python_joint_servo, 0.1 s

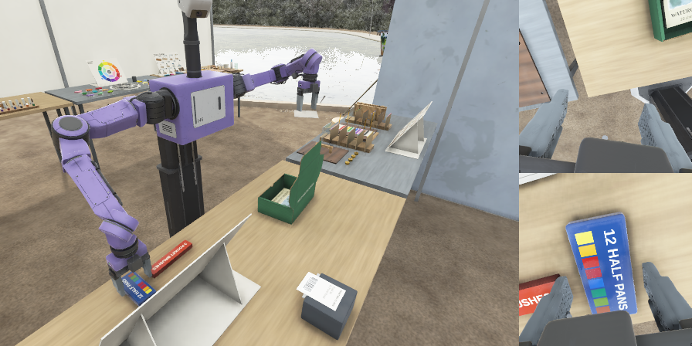R joints 81 92 69 87 -68 -71 17, 373 -595 820, 0 0 -100, -5 -100 0, 76. L joints 116 77 87 113 -24 -137 68, 422 345 1147, 0 0 -100, -39 -92 0, 76. Torso joints 792. Base. Camera 995 -863 1514, -50 72 -48, 82 58 3
right.servo_j([1.421, 1.604, 1.201, 1.515, -1.187, -1.237, 0.288])
right.gripper.move(0.076)
left.servo_j([2.019, 1.341, 1.518, 1.980, -0.410, -2.393, 1.181])
left.gripper.move(0.076)
torso.move(0.792)
base.move(0.000, 0.000, 0.000)

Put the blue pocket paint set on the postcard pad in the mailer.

right.servo_j([1.391, 1.570, 1.161, 1.481, -1.194, -1.153, 0.254])
